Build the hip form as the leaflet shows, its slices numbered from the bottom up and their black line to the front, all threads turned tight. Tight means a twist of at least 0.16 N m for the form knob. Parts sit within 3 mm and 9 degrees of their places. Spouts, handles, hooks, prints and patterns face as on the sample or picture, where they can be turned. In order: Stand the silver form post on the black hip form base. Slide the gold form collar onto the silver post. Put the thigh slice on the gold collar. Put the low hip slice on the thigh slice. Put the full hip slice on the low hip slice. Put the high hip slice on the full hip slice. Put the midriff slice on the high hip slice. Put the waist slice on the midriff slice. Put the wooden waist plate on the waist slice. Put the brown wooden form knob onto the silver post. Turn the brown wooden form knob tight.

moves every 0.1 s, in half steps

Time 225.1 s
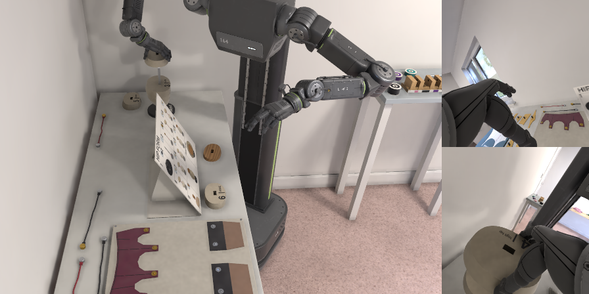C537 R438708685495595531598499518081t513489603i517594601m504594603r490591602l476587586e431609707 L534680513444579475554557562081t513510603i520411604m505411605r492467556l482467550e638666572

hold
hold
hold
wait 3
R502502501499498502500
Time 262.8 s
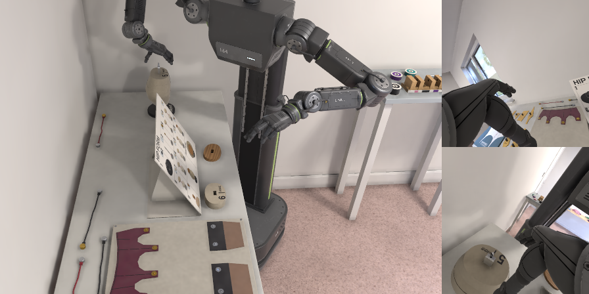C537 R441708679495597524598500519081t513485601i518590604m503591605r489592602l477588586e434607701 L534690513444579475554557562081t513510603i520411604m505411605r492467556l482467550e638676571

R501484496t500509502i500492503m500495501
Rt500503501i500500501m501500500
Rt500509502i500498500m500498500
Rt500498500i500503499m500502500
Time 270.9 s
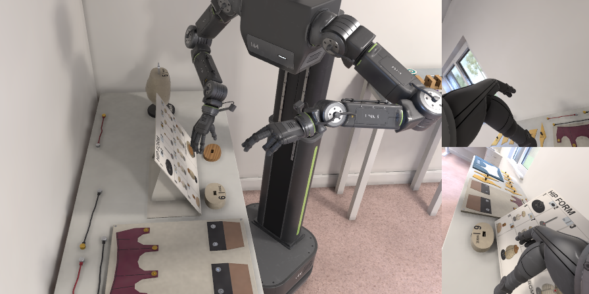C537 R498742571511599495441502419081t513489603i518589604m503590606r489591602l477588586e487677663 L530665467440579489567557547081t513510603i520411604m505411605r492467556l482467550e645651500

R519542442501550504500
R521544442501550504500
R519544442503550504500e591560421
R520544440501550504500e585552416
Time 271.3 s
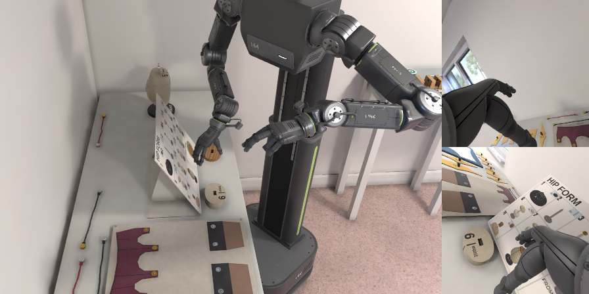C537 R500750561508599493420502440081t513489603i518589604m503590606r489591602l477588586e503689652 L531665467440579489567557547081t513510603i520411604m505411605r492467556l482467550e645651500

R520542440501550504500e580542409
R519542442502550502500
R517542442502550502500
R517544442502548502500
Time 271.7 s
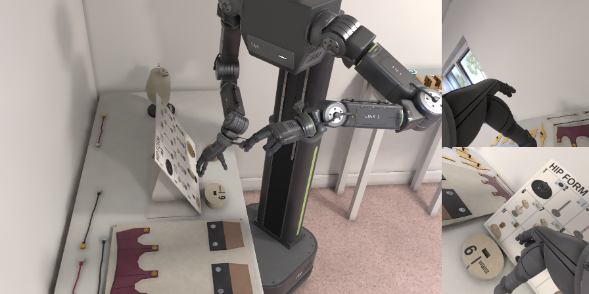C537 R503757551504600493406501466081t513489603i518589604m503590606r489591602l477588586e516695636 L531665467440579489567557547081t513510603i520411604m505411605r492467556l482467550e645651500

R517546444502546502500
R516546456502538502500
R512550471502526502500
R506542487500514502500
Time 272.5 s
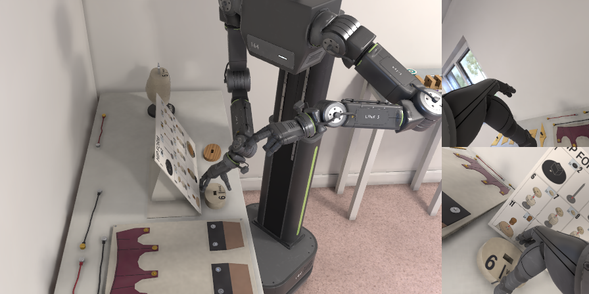C537 R506769542500600493400500491081t513489603i518589604m503590606r489591602l477588586e525697618 L530665467440579489567557547081t513510603i520411604m505411605r492467556l482467550e645651500

hold
hold
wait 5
R500504502
R500508502
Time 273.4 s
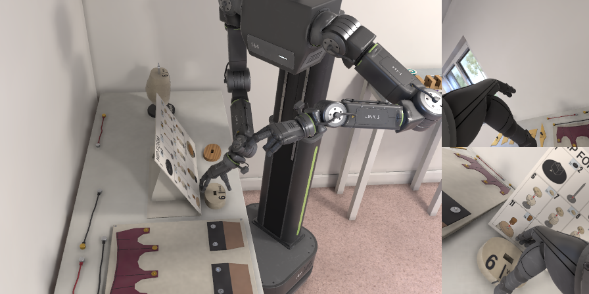C537 R506769542500600493400500491081t513489603i518589604m503590606r489591602l477588586e525697618 L531665467440579489567557547081t513510603i520411604m505411605r492467556l482467550e645651500

R500512502
R500514502
R500514502e489502493
R500514502e485502492
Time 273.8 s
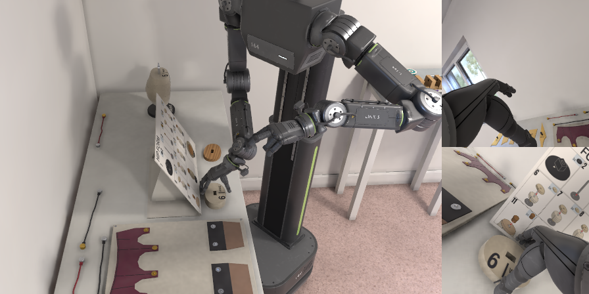C537 R506772542500600493400500491081t513489603i518589604m503590606r489591602l477588586e524697617 L531665467440579489567557547081t513510603i520411604m505411605r492467556l482467550e645651500

R500512502e487500492
R500512502e491500491
R500514502500500498500e491500491
R500514502e489500491
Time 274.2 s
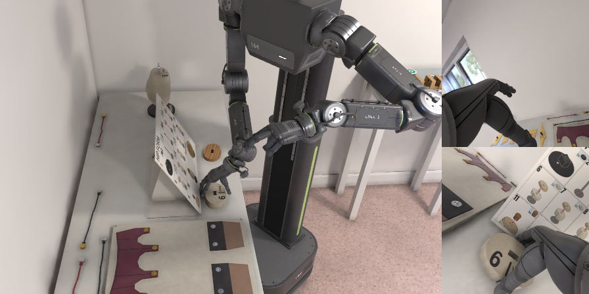C537 R506774542501600493400500491081t513489603i518589604m503590606r489591602l477588586e522697615 L531665467440579489567557547081t513510603i520411604m505411605r492467556l482467550e645651500

R500514502
R500512502
R500514502
R500512502e491500491
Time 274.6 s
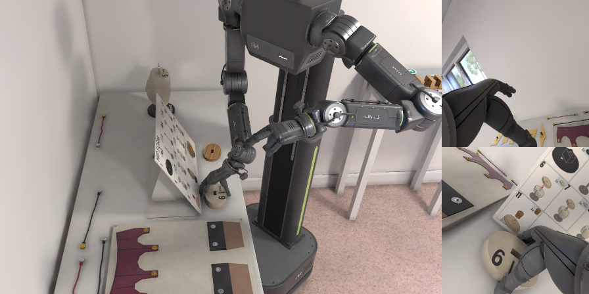C537 R506776542501600493400500491081t513489603i518590604m503590606r489591602l477588586e521697614 L531665467440579489567557547081t513510603i520411604m505411605r492467556l482467550e645651500

Re491500493
hold
Ri500498501
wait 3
Ri500498501
hold
Ri500497501
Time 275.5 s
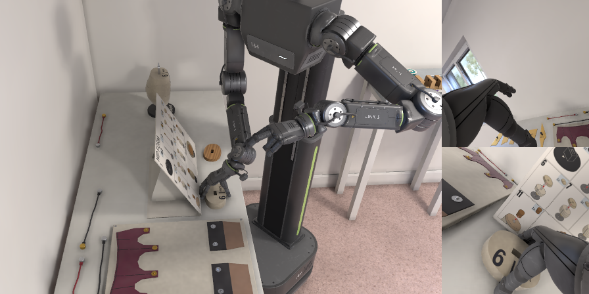C537 R506777542501600493400500491081t512489603i518590604m503590606r489591602l477588586e520697613 L531665467440579489567557547081t513510603i520411604m505411605r492467556l482467550e645651500

Rm500499500r500499500l500499500
Ri500499500m500495499r500495500l500496502
Ri500501500m500495500
Rm500495500r500496500l500495503
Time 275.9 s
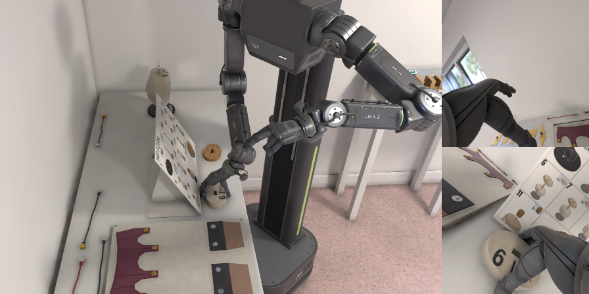C537 R506777542501600493400500491081t512489603i518590604m503586605r490585602l477581589e520697613 L531665467440579489567557547081t513510603i520411604m505411605r492467556l482467550e645651500

Ri500502499m500494500r500496500l500495502
Rr500496500l500495502
Rt500502500i500499500m500499500l499502499
Rt500514504i500493503m500498501
Rt500526504i499487504m500494501
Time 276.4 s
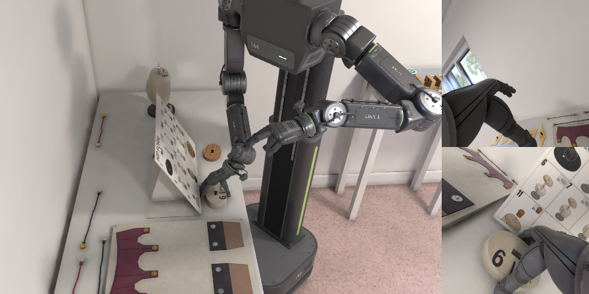C537 R506777542501600493400500491081t513491603i518589604m503584605r490582602l477580590e520697613 L531665467440579489567557547081t513510603i520411604m505411605r492467556l482467550e645651500

Rt500532503i499484504m500491501l500502499
Rm500489500r500495501
R500502504t500529502i500481504m501486500r500494501l500499501
Rt500527502i500480504r501493501
hold
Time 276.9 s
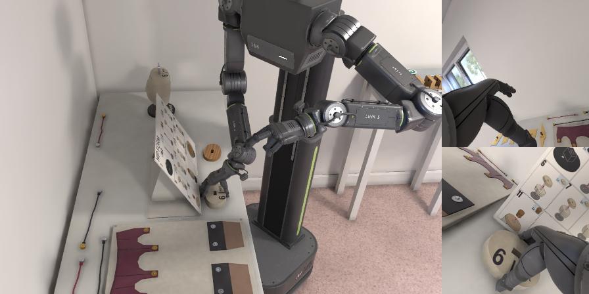C537 R506777542501600493400500491078t513495605i518587605m503583606r490582603l476581589e520697613 L531665467440579489567557547081t513510603i520411604m505411605r492467556l482467550e645651500

hold
Ri499483503r500496500
hold
hold
hold
Ri499485503r500494501
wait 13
Rt499528502r501495500
hold
hold
hold
hold
hold
R500478502
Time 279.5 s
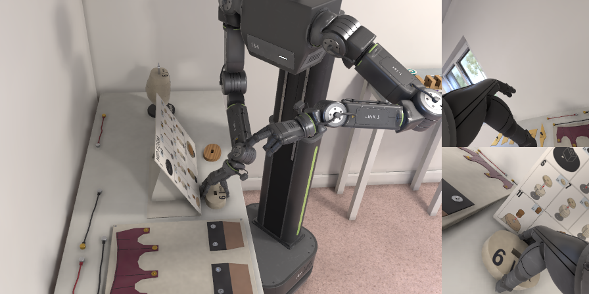C537 R506777542501600493400500491077t513495605i518587605m503583606r490582602l476581590e520697613 L531665467440579489567557547081t513510603i520411604m505411605r492467556l482467550e645651500

R500452502
R498428504
R496416514
R487414543498500500500t498527502m500487499r500494501e523498573
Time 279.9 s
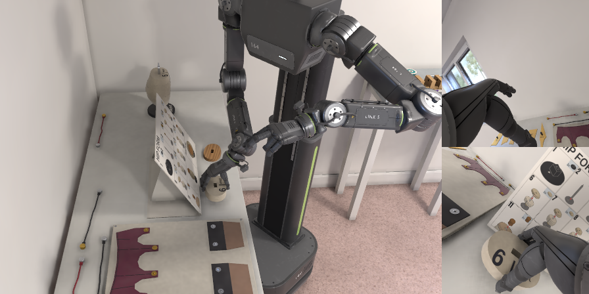C537 R506766543501600493400501490077t513495605i518586605m503583606r490582602l476581590e520697619 L531665467440579489567557547081t513510603i520411604m505411605r492467556l482467550e645651500

R473418573e528494600
R459426602498498500500e515486623
R451430615498498500500e508478630
R451434621496496500500e522466628
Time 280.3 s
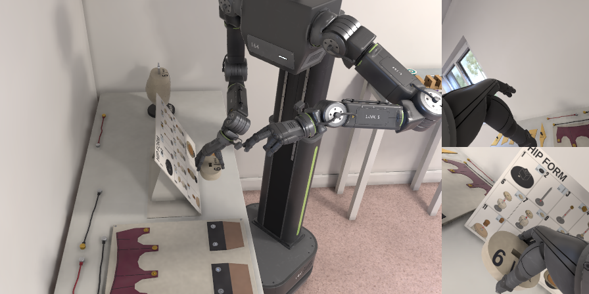C537 R500753558503600492401502489077t512495605i518586605m503583605r489581603l476581590e523695637 L531665467440579489567557547081t513510603i520411604m505411605r492467556l482467550e645651500

R450434623e543456622
R450434623498498500500e558446614
R450434625498498502500e549440609
R448436627498498502500
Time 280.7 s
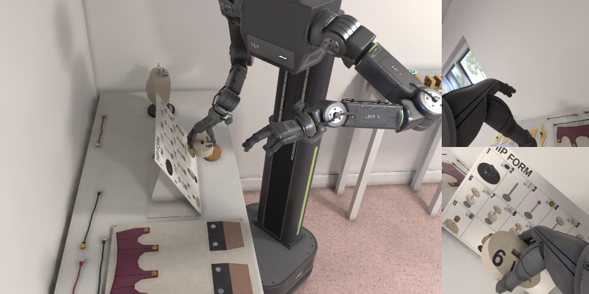C537 R493744575504599490401503488077t512495605i518586605m503583605r489581603l476581590e530687656 L531665467440579489567557547081t513510603i520411604m505411605r492467556l482467550e645651500

R448436627498498502500
R448434625498498500500
R450434623498498500500
R451434621498498500500e452382611
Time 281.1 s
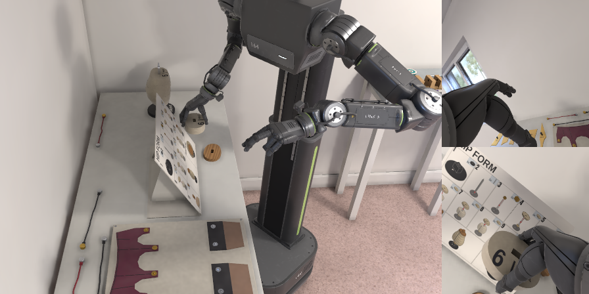C537 R484733596504599489401503487077t512495605i518586605m503583605r489581603l476581590e527674676 L531665467440579489567557547081t513510603i520411604m505411605r492467556l482467550e645651500

R453436617498496500500
R459444600e468382579
R468456579498498498500t500526502e543424540
R471464567e641482485
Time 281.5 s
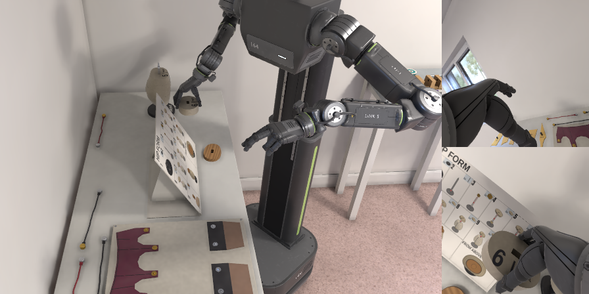C537 R477723615506599487401504485077t512495605i518586605m503583605r489581603l476581590e523654690 L530665467440579489567557547081t513510603i520411604m505411605r492467556l482467550e645651500

R471462571500500500500e684510450
R467452589500498502500e676516431
R461444606e630506440
R455440619498498502500e584498456
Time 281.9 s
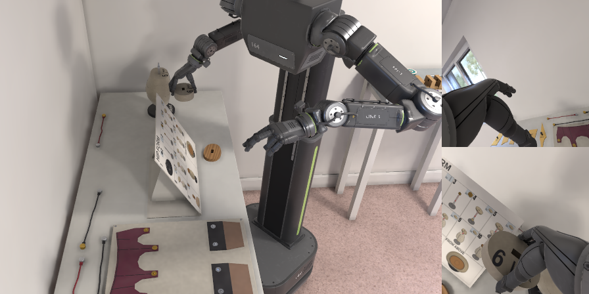C537 R471715629506599487401504484077t512495605i518586605m503583605r489581603l476581590e549655682 L531665467440579489567557547081t513510603i520411604m505411605r492467556l482467550e645651500

R450438623498498500500e545494479
R450436623496498500500e517492494
R451434621e497490508
R451434621498496500500e484494514
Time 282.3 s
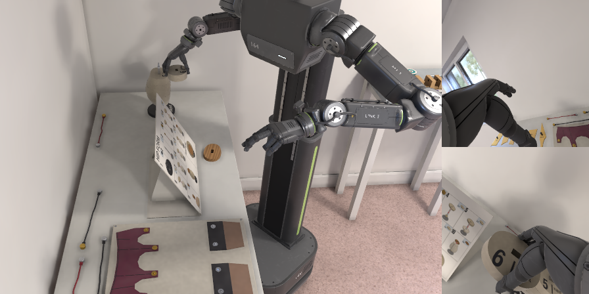C537 R463705650507599485402504483077t512495605i518586605m503583605r489581603l476581590e554654680 L530665467440579489567557547081t513510603i520411604m505411605r492467556l482467550e645651500

R449438621e470512510
R447446620e459534503
R443460620502498502500e446548497
R435486619505500505500e434558494
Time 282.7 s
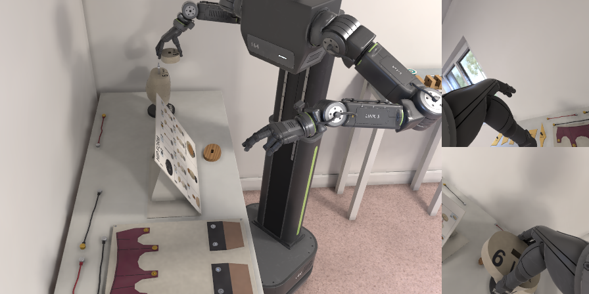C537 R454696670507599485402504481077t512495605i518586605m503583605r489581603l476581590e548657681 L531665467440579489567557547081t513510603i520411604m505411605r492467556l482467550e645651500

R432514612509502505500e428554495
R431542600511504507500
R437558581513504508500
R455562557513502506500
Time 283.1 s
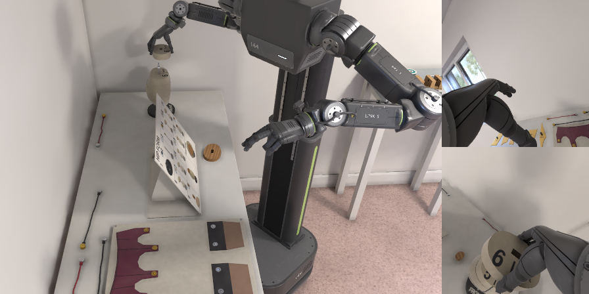C537 R443702686503599490402501482077t512495605i518586605m503583605r489581603l476581590e537665681 L530665467440579489567557547081t513510603i520411604m505411605r492467556l482467550e645651500

R471554535
R486536514
hold
hold
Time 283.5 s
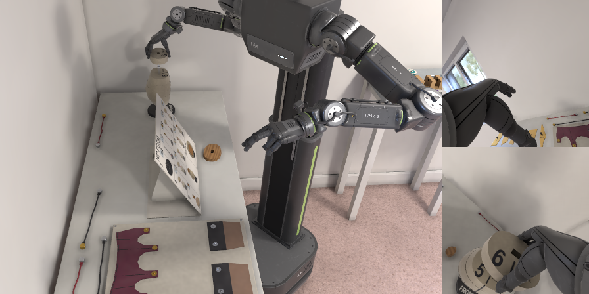C537 R440708689502600493402501482077t512495605i518586605m503583605r489581603l476581590e533667680 L530665467440579489567557547081t513510603i520411604m505411605r492467556l482467550e645651500

R500502500502502502500
R500500500
hold
R500500500500500500500
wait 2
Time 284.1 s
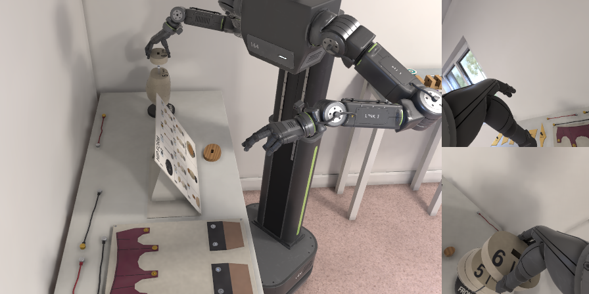C537 R440708689501600493401500483077t512495605i518586605m503583605r489581603l476581590e534667680 L530665467440579489567557547081t513510603i520411604m505411605r492467556l482467550e645651500

hold
Rt499525502m501488500
R500500498
R500504498500498500500
R498508498498498500500
R498512498498496500500
R499512496
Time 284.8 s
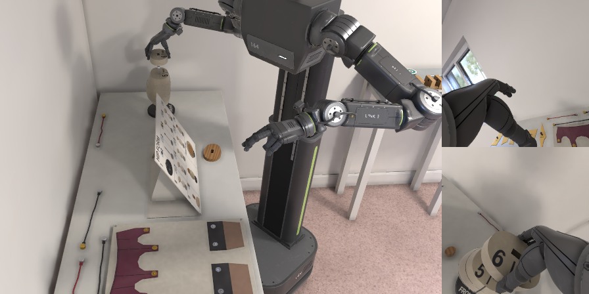C537 R440710689502600493402500482077t512495604i518585605m503582606r489581603l476581590e533668680 L530665467440579489567557547081t513510603i520411604m505411605r492467556l482467550e645651500

R499514496
R500514498
R500514498
R500512500
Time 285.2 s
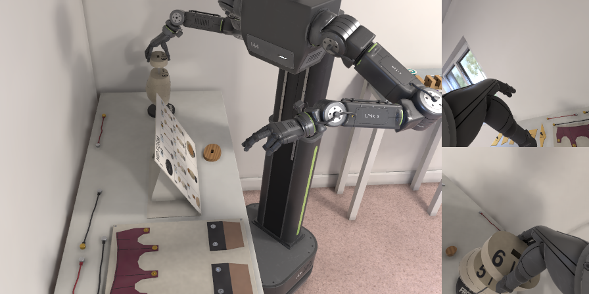C537 R440712689502600493402500481077t512495604i518585605m503582606r489581603l476581590e533668679 L530665467440579489567557547081t513510603i520411604m505411605r492467556l482467550e645651500

R500512500
R500514500
R500514500
R500514500
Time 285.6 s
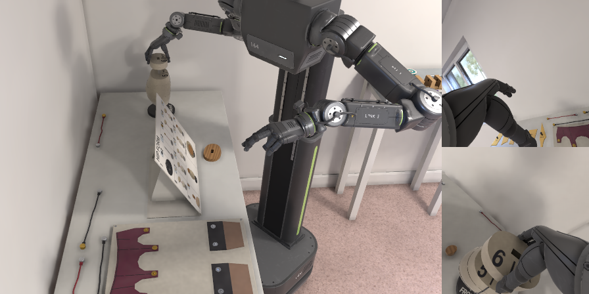C537 R440714689502600493402500481077t512495604i518585605m503582606r489581603l476581590e533669679 L530665467440579489567557547081t513510603i520411604m505411605r492467556l482467550e645651500

R502512500
R502514500
R500514500
R500514500
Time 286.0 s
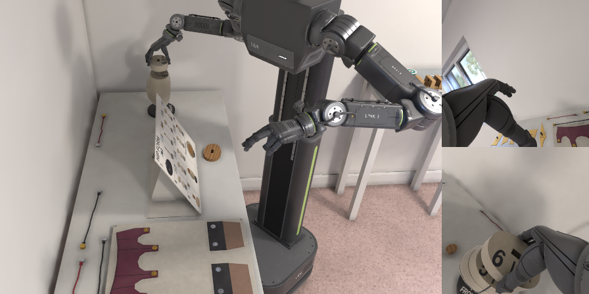C537 R440717689502600493402500481077t512495604i518585605m503582606r489581603l476581590e532670678 L530665467440579489567557547081t513510603i520411604m505411605r492467556l482467550e645651500

R500512500
R500510500
hold
hold
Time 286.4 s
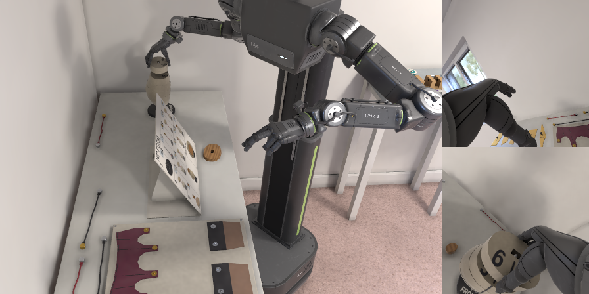C537 R440719689502600493402500481077t512495604i518585605m503582606r489581603l476581590e532671678 L530665467440579489567557547081t513510603i520411604m505411605r492467556l482467550e645651500

hold
hold
R502514500500498502500
R502528500
R502536500
